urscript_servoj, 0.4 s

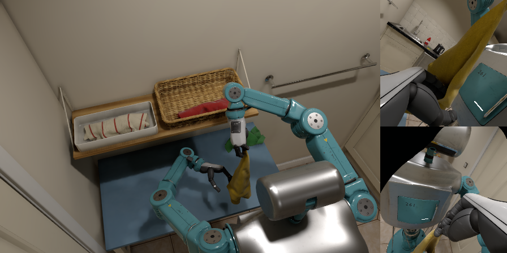R joints 122 -6 -87 54 155 -114 -64, 330 31 512, -17 -29 -94, -86 52 0, 0, tips 9 49 121, 19 34 118, 2 55 129. L joints 66 28 -80 66 149 -98 -20, 337 97 246, -99 -7 -14, -7 100 0, 36, tips 15 -22 124, 21 -72 125, 4 -72 125. Torso joints 353. Base. Camera -164 346 1386, 60 -14 -79, -27 -96 -3
servoj([2.1318, -0.1079, -1.5209, 0.9338, 2.7035, -1.9975, -1.1104]) # right
rq_move(255) # right
set_thumb([0.009, 0.049, 0.121]) # right
set_index([0.019, 0.034, 0.118]) # right
set_middle([0.002, 0.055, 0.129]) # right
servoj([1.1441, 0.4947, -1.3933, 1.1541, 2.5997, -1.7189, -0.3552]) # left
rq_move(161) # left
set_thumb([0.015, -0.022, 0.124]) # left
set_index([0.021, -0.072, 0.125]) # left
set_middle([0.004, -0.072, 0.125]) # left
set_torso([0.353])
set_base([0.000, 0.000, 0.0000])

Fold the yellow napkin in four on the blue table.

set_thumb([0.020, 0.079, 0.103]) # right
set_index([0.018, 0.023, 0.112]) # right
set_middle([0.006, 0.034, 0.117]) # right
servoj([1.1324, 0.5171, -1.3916, 1.1889, 2.5957, -1.7063, -0.3541]) # left
rq_move(160) # left
